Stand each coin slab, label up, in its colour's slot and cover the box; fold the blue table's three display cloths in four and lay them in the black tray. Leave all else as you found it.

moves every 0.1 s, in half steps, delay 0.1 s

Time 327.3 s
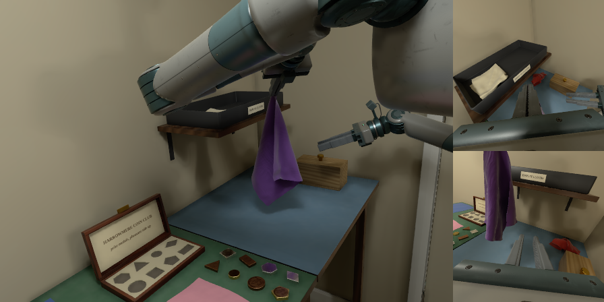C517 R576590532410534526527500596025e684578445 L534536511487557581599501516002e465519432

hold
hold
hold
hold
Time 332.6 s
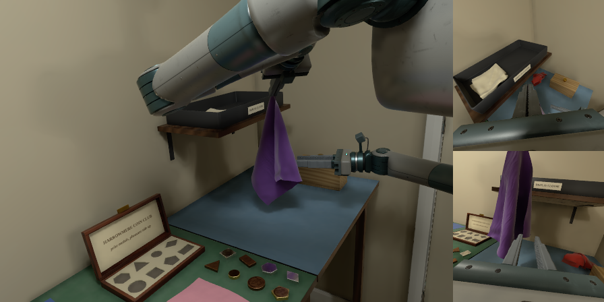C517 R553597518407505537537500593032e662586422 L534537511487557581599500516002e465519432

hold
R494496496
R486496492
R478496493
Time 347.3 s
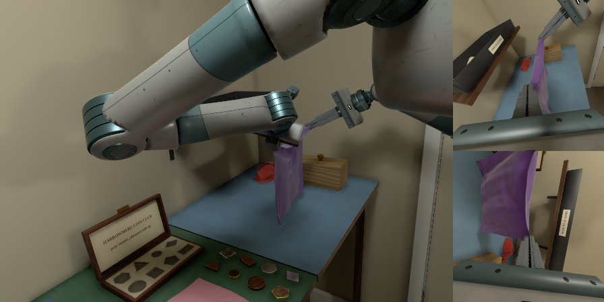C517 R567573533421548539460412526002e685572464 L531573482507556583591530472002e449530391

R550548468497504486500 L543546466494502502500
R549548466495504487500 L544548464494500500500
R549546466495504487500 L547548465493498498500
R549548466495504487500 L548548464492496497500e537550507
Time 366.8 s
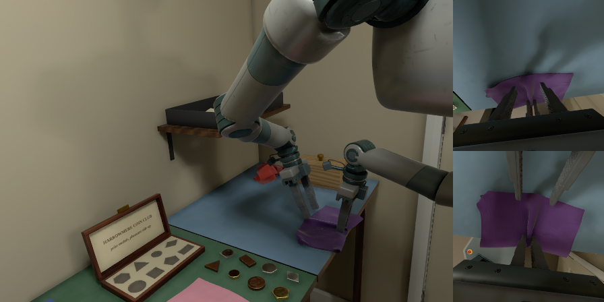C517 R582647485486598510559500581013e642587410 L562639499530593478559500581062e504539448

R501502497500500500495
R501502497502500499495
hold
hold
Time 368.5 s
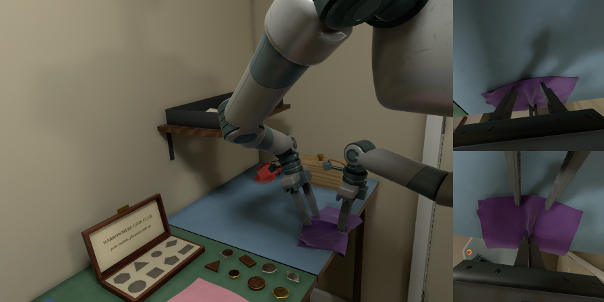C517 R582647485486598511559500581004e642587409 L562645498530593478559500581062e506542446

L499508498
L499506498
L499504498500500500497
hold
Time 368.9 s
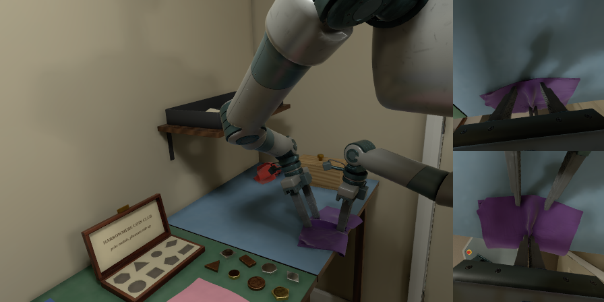C517 R582647485486598511559500581004e642587409 L562646498530593478559500581062e507543446

hold
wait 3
L499502498500500500496
hold
hold
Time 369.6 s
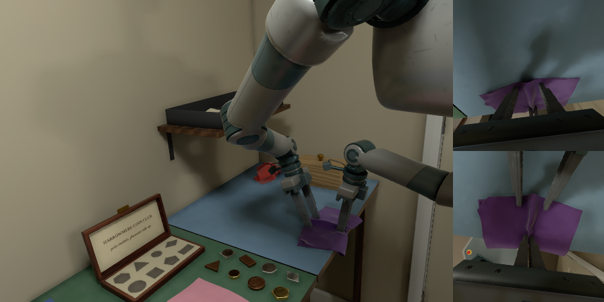C517 R582647485486598511559500581004e642587409 L562646498530593478559500581056e507543446

hold
L500502496501500502493
hold
hold
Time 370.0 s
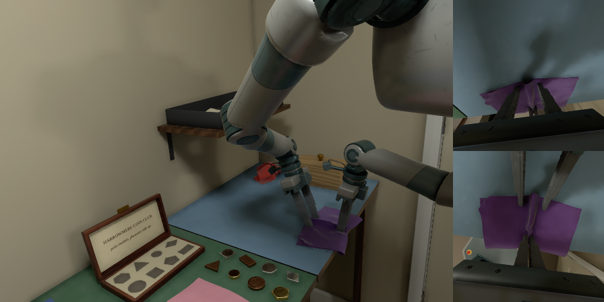C517 R582647485486598511559500581004e642587409 L562646498530593478559500581049e507543446

hold
hold
L499502498500500500494
hold
L499502498500500500494
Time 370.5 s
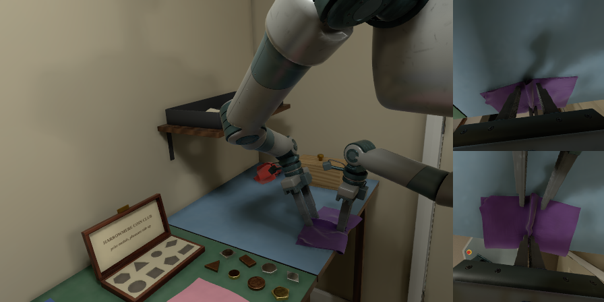C517 R582647485486598511559500581004e642587409 L562646498530593478559500581043e507543446

hold
hold
L500502496500500500493
hold
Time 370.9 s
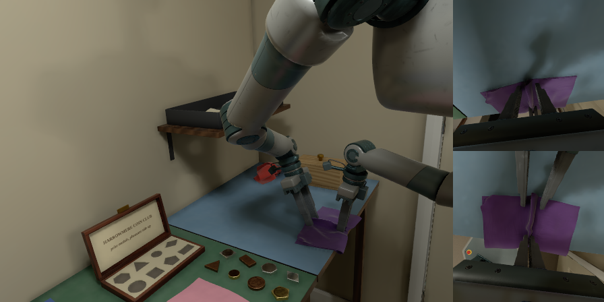C517 R582647485486598511559500581004e642587409 L562646498530593478559500581037e507543446

hold
hold
L500502496500500500494
hold
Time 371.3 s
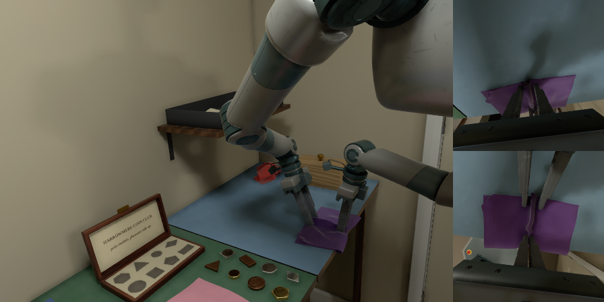C517 R582647485486598511559500581004e642587409 L562646498530593478559500581025e507543446

hold
hold
L501502497500500500493
hold
hold
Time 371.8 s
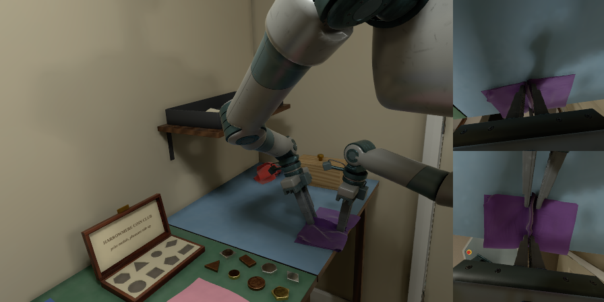C517 R582647485486598511559500581004e642587409 L562646498530593478559500581018e507543446

hold
L499502496500500500494
hold
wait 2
L501502497500500500494
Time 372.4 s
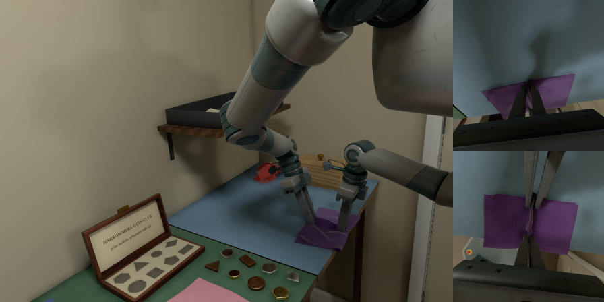C517 R582647485486598511559500581004e642587409 L562646498531593478559500581012e507543446

L501502497501500502494
L501502497
R502502499
L501502497500500500500
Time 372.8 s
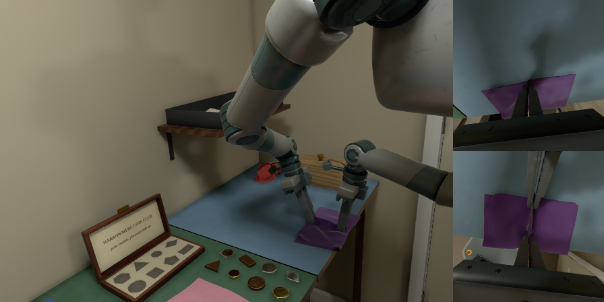C517 R582647485486598511559500581004e642587409 L562646498530593478559500581004e507543446

hold
hold
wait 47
Re513502517
Re538504539
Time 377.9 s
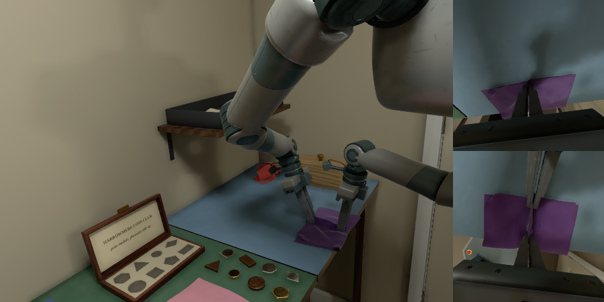C517 R582647485486598511559500581004e642587410 L562646498530593478559500581004e507543446

Re562504562
Re573502577
Re574498585
Re571494590
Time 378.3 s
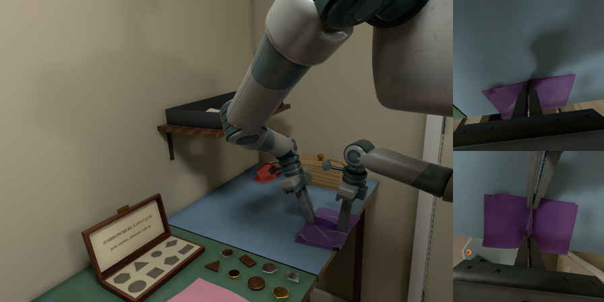C517 R582647485486598511559499581004e651587417 L562646498530593478559500581004e507543446

Re566490594
Re561484597
R499500498e554480597
Re548476597
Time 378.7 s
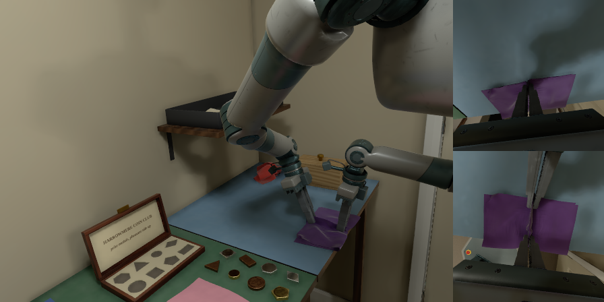C517 R582647485486598511559499581004e663586432 L562646498530593478559500581004e507543446

Re543474599
Re536470600
Re531468597
Re524464596
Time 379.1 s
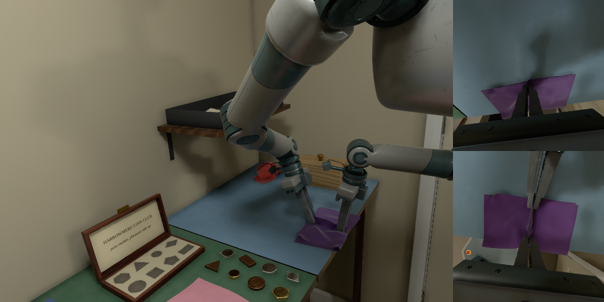C517 R582647485486598511559499581004e671582448 L562646498530593478559500581004e507543446

Re519462593
Re513458594
Re507456591
Re502456589
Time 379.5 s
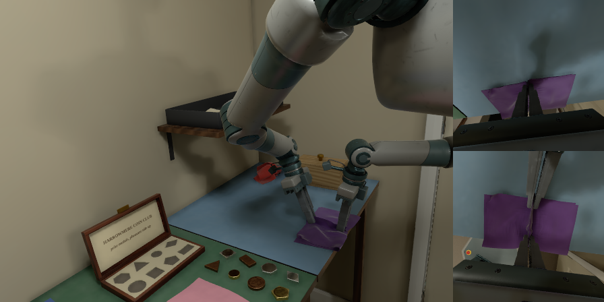C517 R582647485486598511559499581004e675576464 L562646498530593478559500581004e507543446

R501502497e497454587
Re493454582
Re488452580
R501496497497498499500e488458564 L499496498500498500500
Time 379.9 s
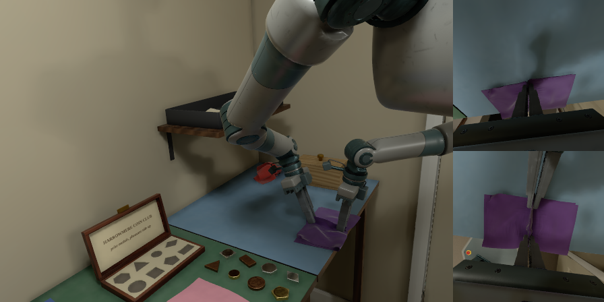C517 R582647485486598511559499581004e675568478 L562646498530593478559500581004e507543446

R501488497497494499500e493470543 L499488498500494500500
R501474497e497480527 L499474498
R499458498500496500500 L499460498e474478504
R499450498 L501448497502498499500e469472508
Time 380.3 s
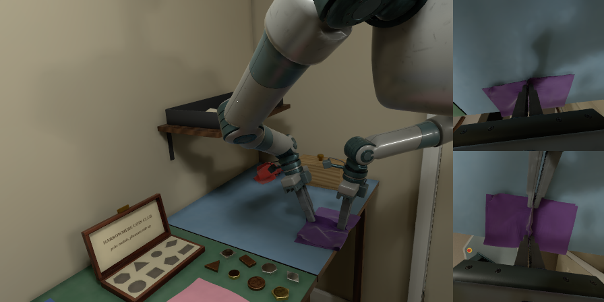C517 R582644485486598510557500582004e674562487 L562644498530593479557500582004e506543446

R497446499500498500500 L500446500
R498446501 L499446498
R499446503502498499500 L498446501499498498500
R500448504502496499500 L498446501499496498500
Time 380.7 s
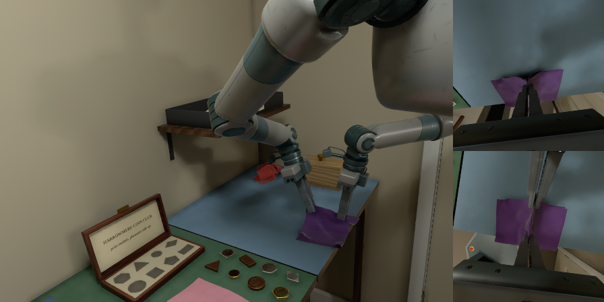C517 R582635485485598510556500583004e675560490 L563635498531593480556500583004e500538447

R498448507504494499500 L495446504501494497500
R497448510503494497500 L495446504503494497500
R496448512503492497500 L493448505504494499500
R496448512503492497500 L492448507504492499500
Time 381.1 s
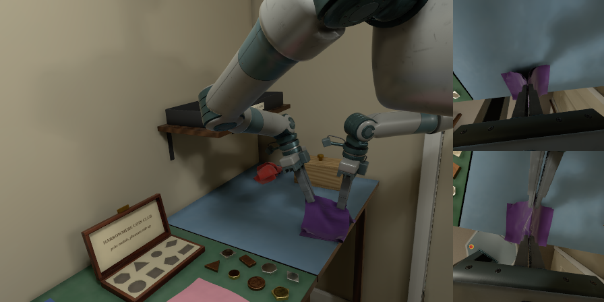C517 R582627487486598511553498585004e675557493 L562626499532593482553498585004e495534447

R495448515506492498500 L494448507505492496500e471474498
R496450512506492498500 L494448507505492496500
R496448512506492498500 L492448507505492496500
R496448512505492496500 L494448507505490496500
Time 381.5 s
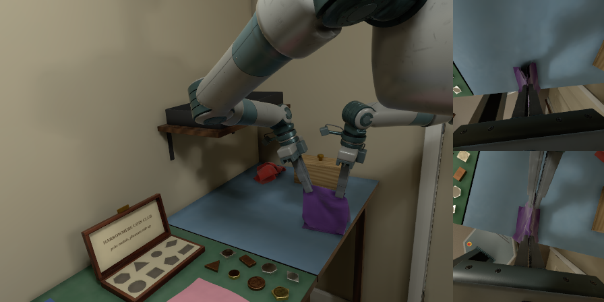C517 R581618490487598513549495587004e673554497 L561618501535593486549495587004e489529446

R495448515505490496500 L492448507504490499500
R494454513 L494454507504492499500
R497462510504494499500 L495462504504494499500
R498474505504496499500 L496474501
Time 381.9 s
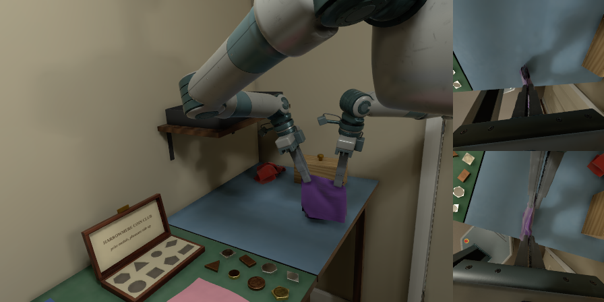C517 R580610492488598515545492589004e671551500 L560609503536593490545492589004e484525445

hold
hold
hold
hold
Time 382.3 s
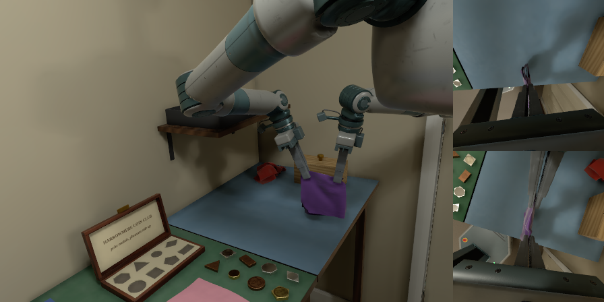C517 R580608493488598516544491590004e670550502 L559607503537593491543491590004e483524445

hold
hold
R497498497
hold
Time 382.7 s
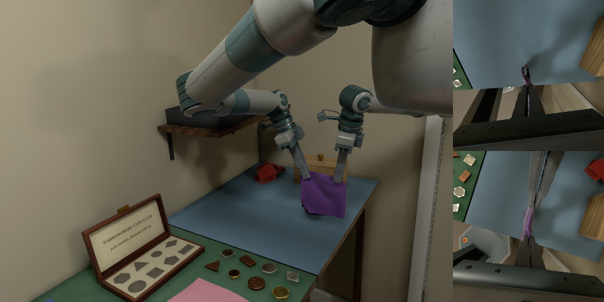C517 R580608493488598516544491590004e670550502 L559607503537593491544491590004e483524445

hold
hold
hold
hold
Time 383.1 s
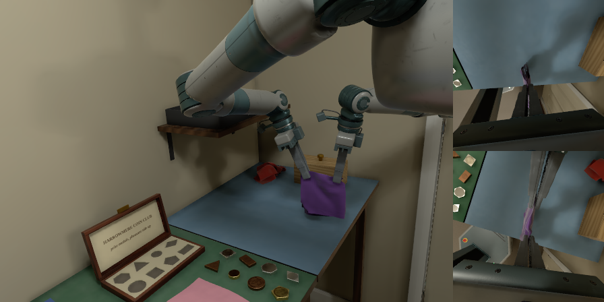C517 R580608493488598516544491590004e670550502 L559607503537593491544491590004e483524445

hold
hold
hold
hold
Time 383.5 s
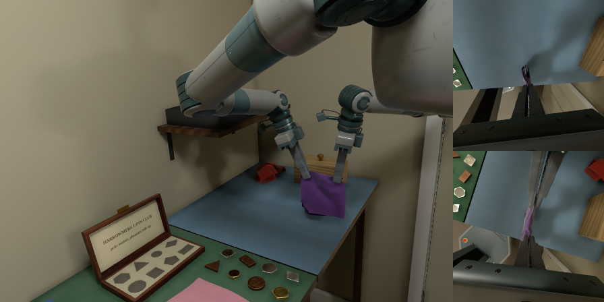C517 R580608493488598516544491590004e670550502 L559607503537593491544491590004e483524445

hold
hold
hold
hold
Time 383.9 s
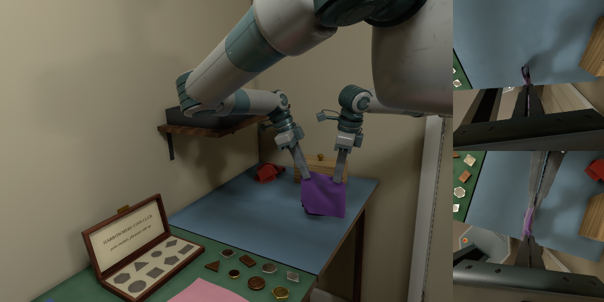C517 R580608493488598516544491590004e670550502 L559607503537593491544491590004e483524445

hold
hold
hold
hold
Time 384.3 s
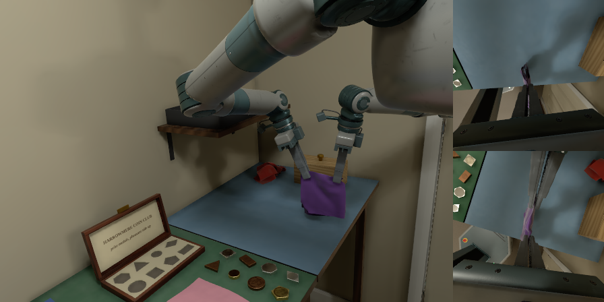C517 R580608493488598516544491590004e670550502 L559607503537593491544491590004e483524445

hold
hold
R498486507504494499500e493486516 L497486503504496499500
R495472519507490495500 L491472510507490495500
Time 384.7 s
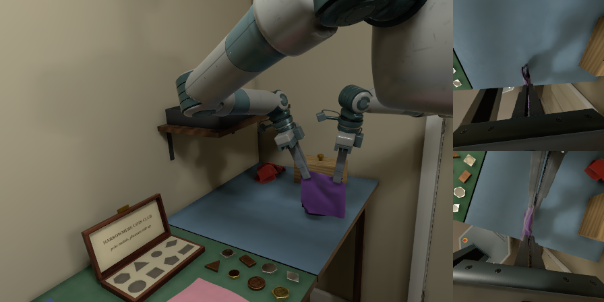C517 R580608493488598516543491590004e670550502 L559607503537593491543491590004e483524445

R490454534512484493500 L484454521512482493500
R485442544516478492500 L477440530516478492500e456476476
R483432551518474491500 L477430535520474490500
R483428556520474490500 L477428535522474491500
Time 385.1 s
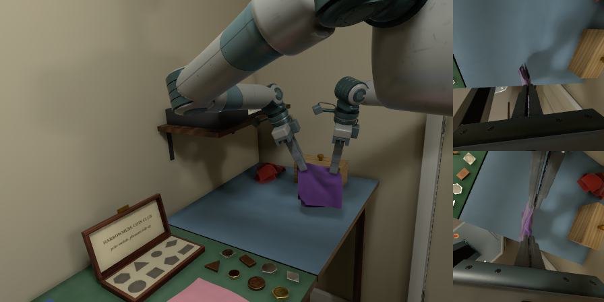C517 R578600500490597522534483593004e667545506 L557599508541591502534483593004e478522442

R484426558522474491500 L479428534522474491500
R484426558523474493500 L478426536521474492500
R482428558523474493500 L478426536521474494500
R482428558522474496500 L479428536521474494500
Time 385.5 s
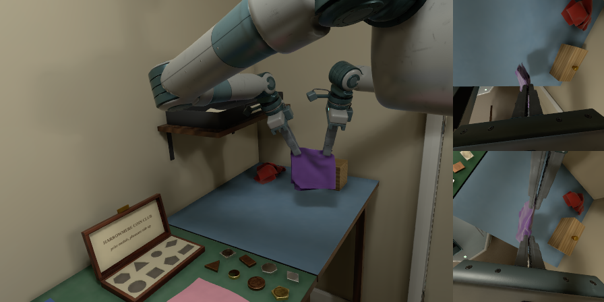C517 R576588510490594532518470594004e662537513 L553587514543588520518470594004e470518437

R480428559522474496500 L479428536522474496500e473482480
R481426557523474498500 L479426534523474498500e476482483
R480424555523474498500 L481422533523474498500e480480486
R481420550523476500500 L482420531523476498500e482482488
